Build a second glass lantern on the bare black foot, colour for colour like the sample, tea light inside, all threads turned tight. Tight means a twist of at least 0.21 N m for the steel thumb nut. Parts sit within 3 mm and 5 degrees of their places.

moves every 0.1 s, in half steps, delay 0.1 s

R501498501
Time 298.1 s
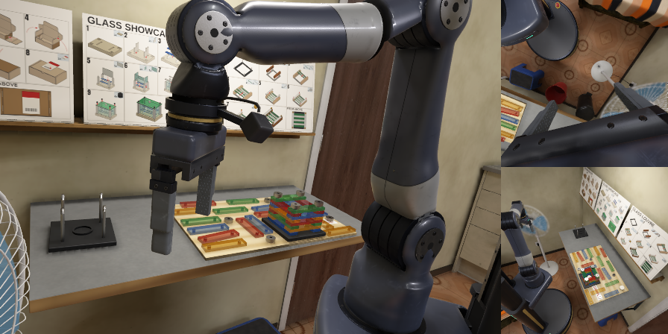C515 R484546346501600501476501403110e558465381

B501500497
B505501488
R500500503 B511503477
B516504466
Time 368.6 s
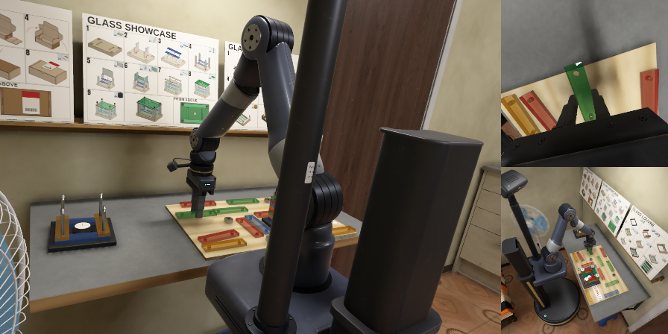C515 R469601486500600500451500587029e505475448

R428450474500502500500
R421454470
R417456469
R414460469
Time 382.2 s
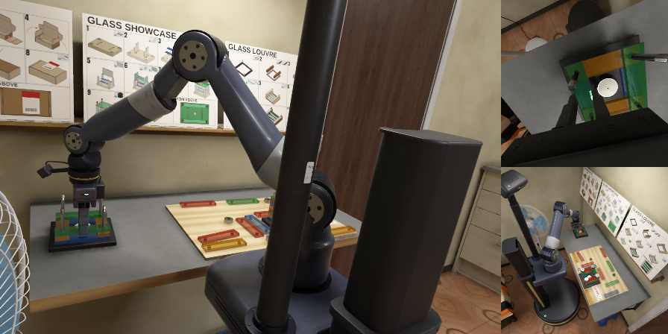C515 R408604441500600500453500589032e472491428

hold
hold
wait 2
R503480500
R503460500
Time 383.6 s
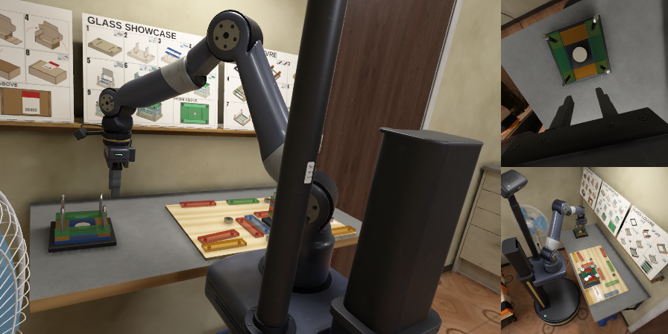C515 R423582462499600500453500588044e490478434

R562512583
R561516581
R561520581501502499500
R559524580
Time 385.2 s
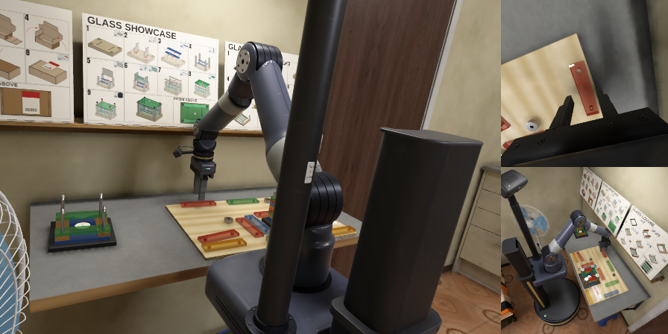C515 R468603523500600500454500589044e503488468

hold
R501498499
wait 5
R500512497
R500524497
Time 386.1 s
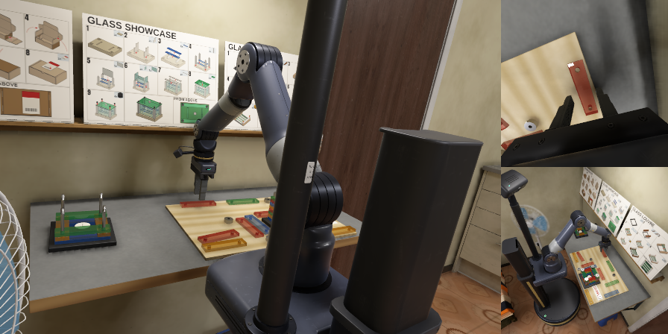C515 R468604523500600500454500589044e502489469

R501528499
R503526500
R503516500
R501508499
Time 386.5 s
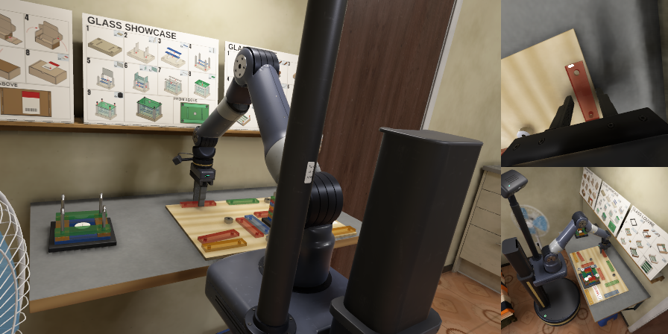C515 R468609523500600500454500589044e501491471

hold
R501500499
R501498499500500500475
hold
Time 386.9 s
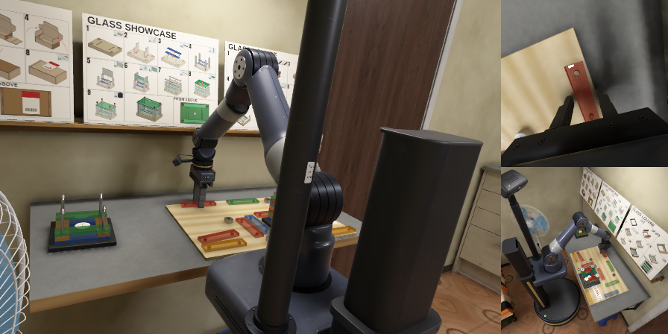C515 R468610522500600500454500589040e501491471

hold
hold
hold
hold
R503490500
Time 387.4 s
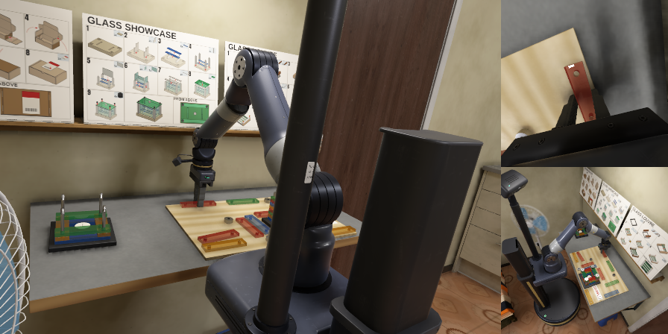C515 R468610522500600500454500589029e501492471

R503482500
R501478499
R500478497
R496474493
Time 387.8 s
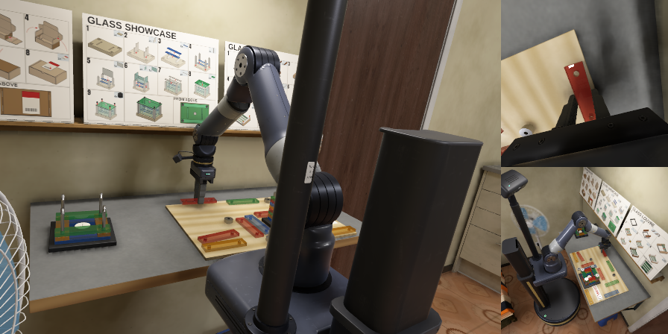C515 R468606522500600500454500589029e501490470

R487470485500498500500
R472466468500486500500
R457462452500474500500
R447462442500466500500
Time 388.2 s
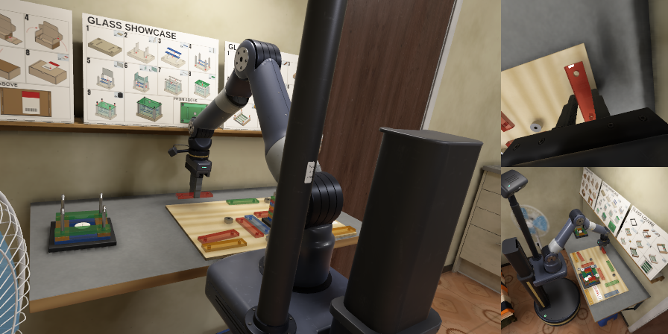C515 R462599516500600500445500584029e501486463

R444464440500464500500
R444466437500464500500
R444468437499462501500
R444472440499462501500
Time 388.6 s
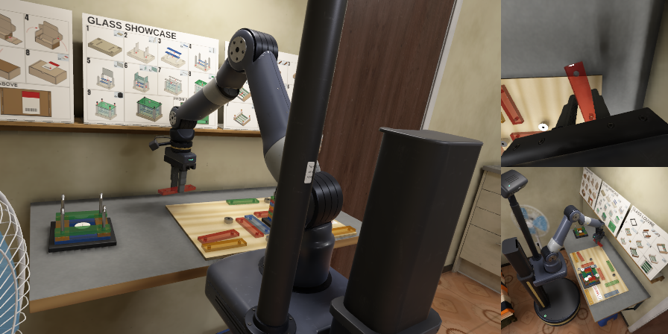C515 R449591503500600500424500565029e497482454

R441472440500464500500
R441474437500464500500
R443476438500464500500
R444478440499464501500
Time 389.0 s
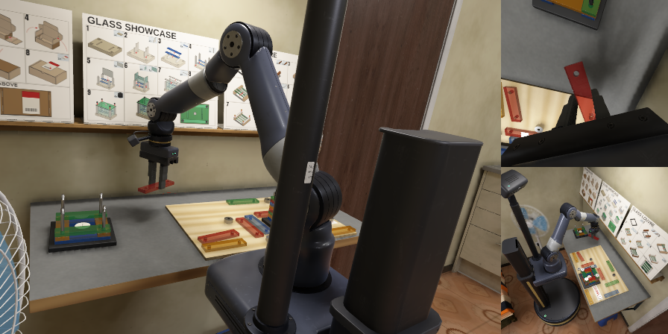C515 R437587491500600500410500544029e494481449

R443478438499462501500
R444480440500464500500
R443482438500464500500
R444486440500462500500
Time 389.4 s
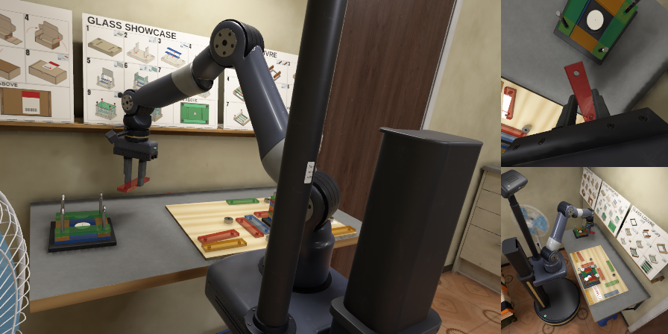C515 R422582476500600500401500514029e488482441

R444488440499462501500
R444490440499464501500
R444492437500464500500
R444498437500462500500
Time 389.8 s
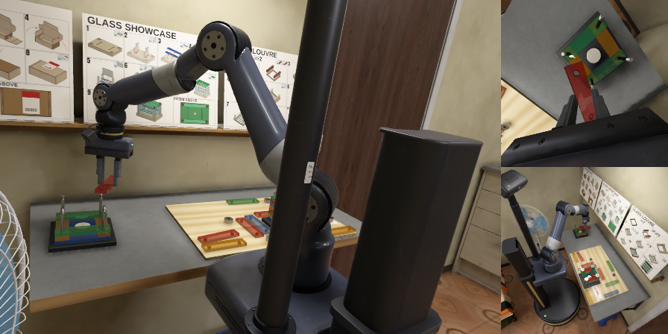C515 R411580465500600500401500489029e483484437

R444502440499464501500
R444508442499464501500
R449512444500466500500
R459514453501476501500
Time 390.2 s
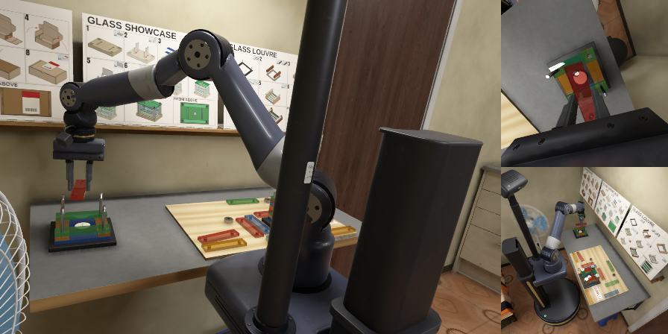C515 R397582450501600500409501459029e473491431

R472514468500488503500
R487508485499494501500
hold
hold
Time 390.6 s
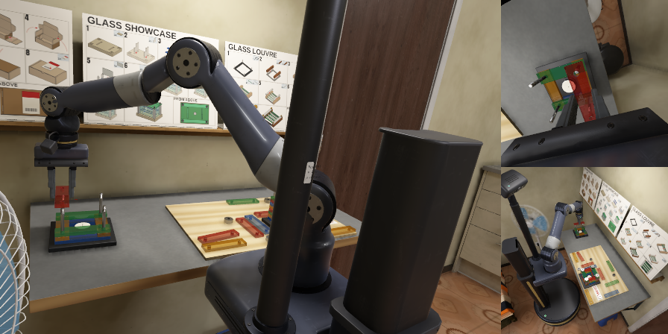C515 R392585446500600500412500453029e470494429

hold
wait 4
R504502501
R504506501
R503510500
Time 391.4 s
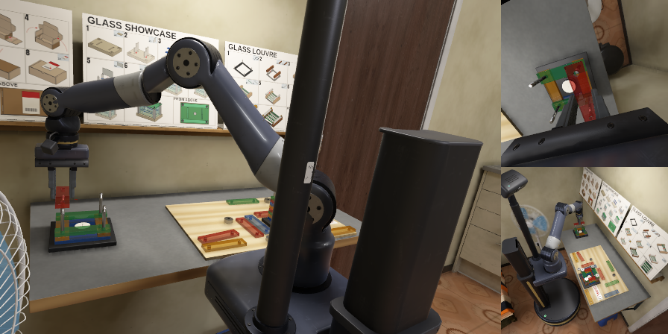C515 R393585446500600500412500453029e470494429

R501514499
R501528499
R503542500
R501552501
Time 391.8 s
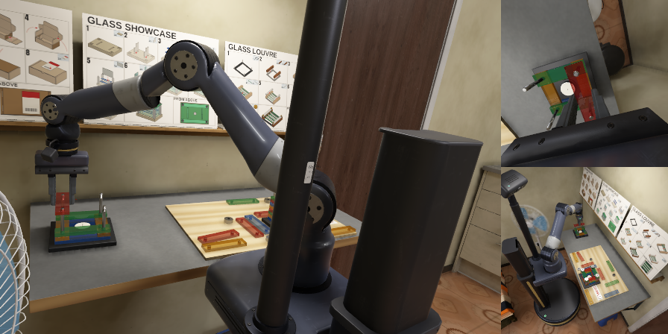C515 R393592446500600500412500453029e468496430

R503552500
R503538500
R503520500501502501510
R503506500
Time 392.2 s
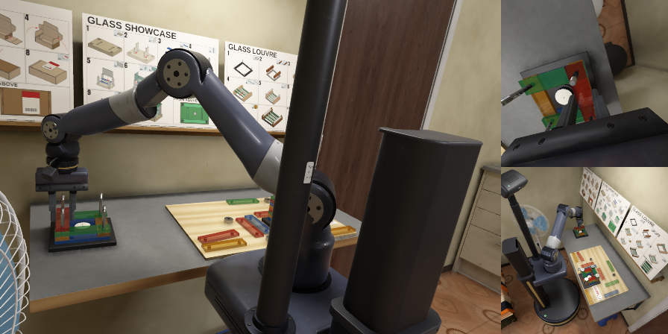C515 R393601446500600500411500454034e465500430

R501500499500500500500
hold
hold
hold
R503480500
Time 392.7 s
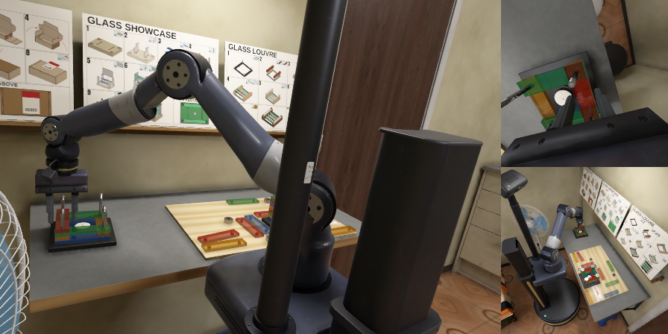C515 R393601446500600500411500454039e465500430

R506460500
R519436504500502500500
R534422507500508500500
R557428512500518500500
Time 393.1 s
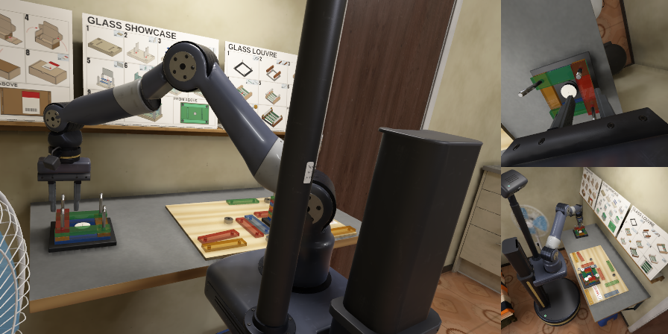C515 R395591447500600500411500455039e468496430

R576446516500528500500
R583466517500534500500
R584480518500536500500
R584492518499536499500
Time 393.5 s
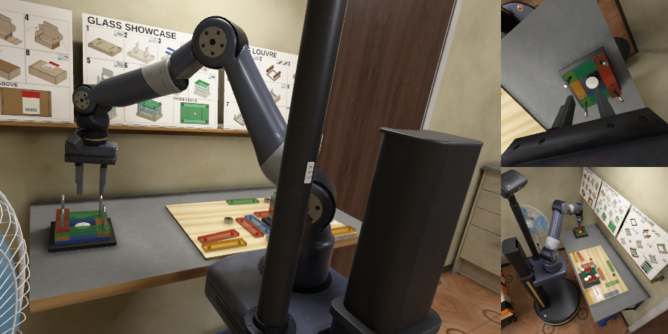C515 R413581450499600500402500479039e485480430

R587498518499534499500
R584504518500534500500
R584508518500534500500
R584512518500534500500
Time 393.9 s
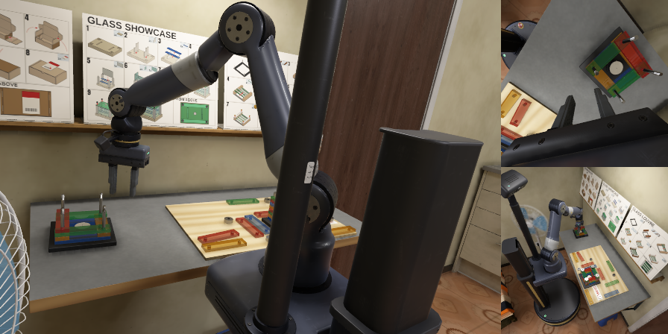C515 R429581454499600500400499502039e494475430

R586516520500534500500
R584518518499534499500
R584520518500534497500
R584522518501534499500
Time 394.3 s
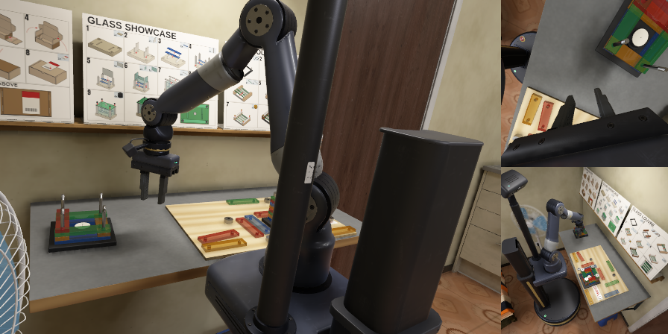C515 R450585458500600500405500532039e506469430

R586524520500536500500
R586528520500536500500
R584530518500534500500
R584532518500534500500
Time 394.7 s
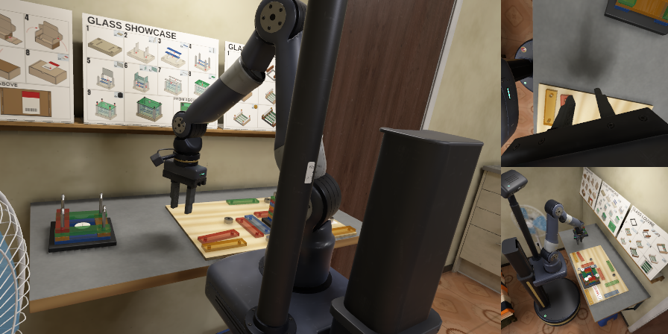C515 R468592462500600500417500556039e513467431

R584532518501534499500
R583536520501534499500
R576536519500530500500
R561530514500522500500
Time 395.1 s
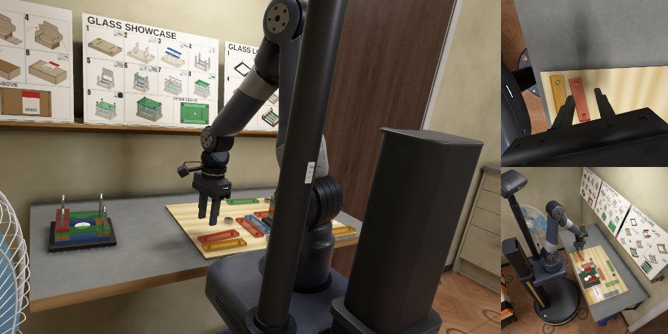C515 R486599466499600500434500575039e516467436

R541520509501512499500
R523512505
hold
hold
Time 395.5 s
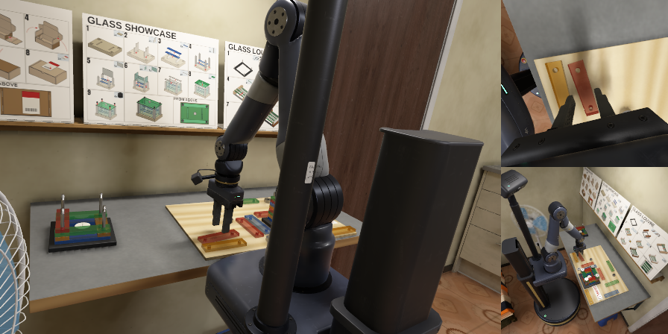C515 R492603467500600500438500578039e517468438

hold
R500498500
hold
R500500500
R499500501
hold
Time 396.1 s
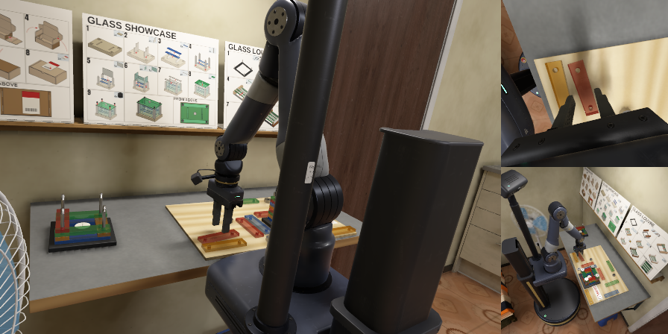C515 R492602467500600500438500578039e516468438

hold
R501500499
R501502499
R503512500
R501522501
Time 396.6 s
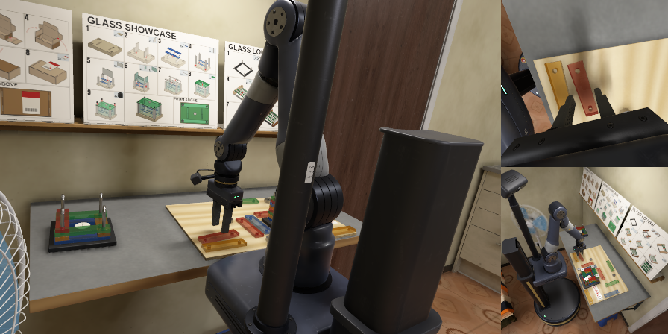C515 R491603467500600500438500578039e515468439

R501526501
R500526500
R501518499
R501508499
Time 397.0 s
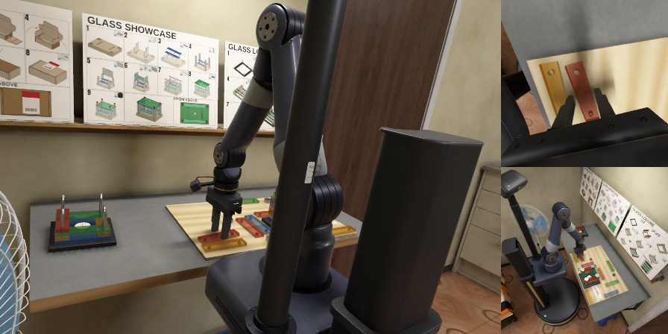C515 R491609467500600500438500578039e511471444

R501502501
hold
hold
R501500499500500500480
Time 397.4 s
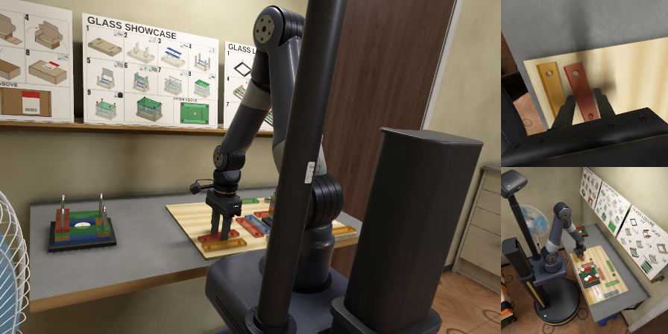C515 R491609467500600500438500578039e511471444

hold
hold
hold
hold
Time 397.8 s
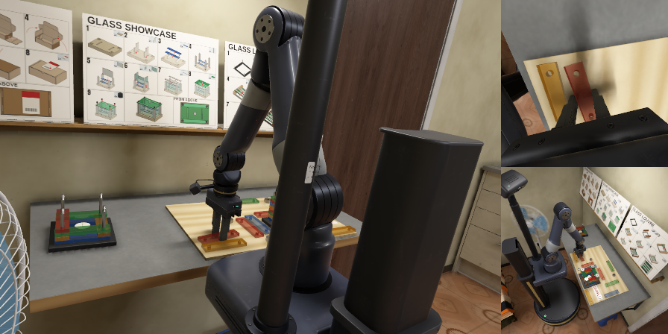C515 R491609467500600500438500578029e511471444

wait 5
R503482500
R499462499500498500500
R481454496500492500500
R462456494500484500500
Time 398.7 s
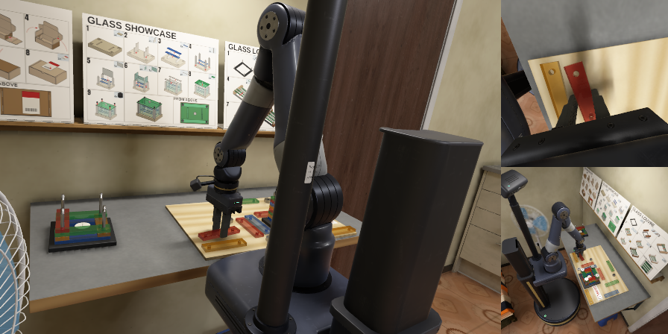C515 R491605467500600500437500578029e514469441

R445460492500474500500
R436464489500468500500
R430468490499464501500
R430470490499462501500
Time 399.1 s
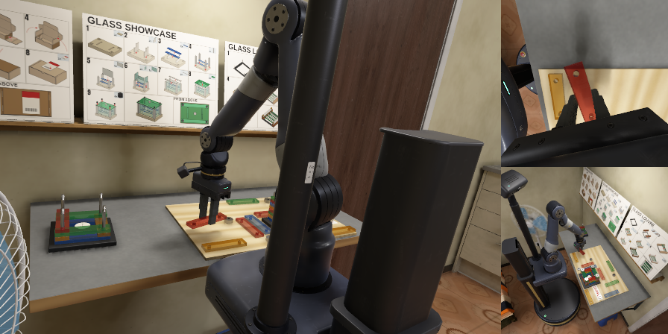C515 R478596465500600501422500563029e514467433

R430472490500462500500
R430476490500464500500
R432478491499464501500
R432478491499464501500
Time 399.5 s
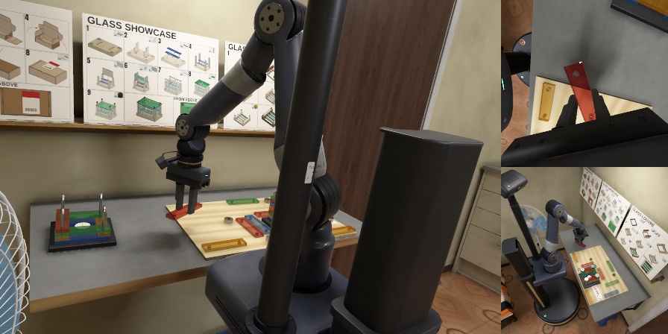C515 R462590463500600500407500538029e509469432

R433478489500464500500
R430480490500462500500
R432484491500464503500
R433486489500464503500
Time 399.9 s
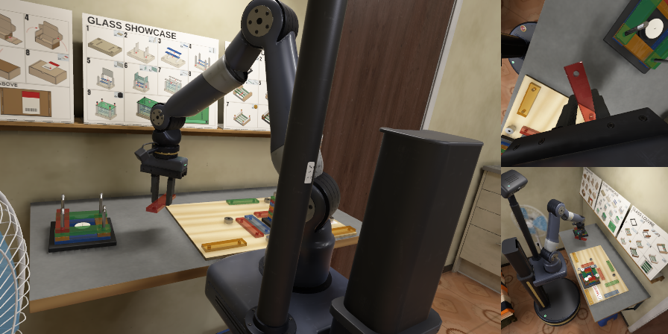C515 R447586461500600500401500510029e502471432

R433486489500464500500
R433486489500464500500
R432490491500464500500
R432494491500464500500
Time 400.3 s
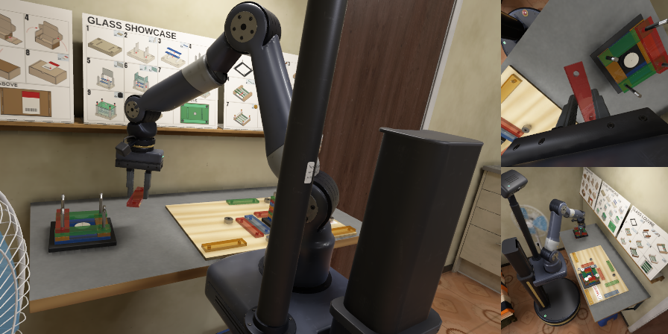C515 R433584459500600500401500486029e496474432

R433498489500464500500
R437502491500466503500
R449506493500474503500
R466506495500486500500
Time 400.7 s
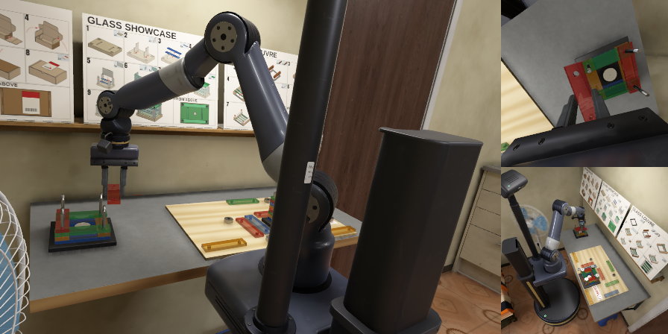C515 R416584457500600500410500457029e484481433

R483502498500494500500
hold
hold
hold
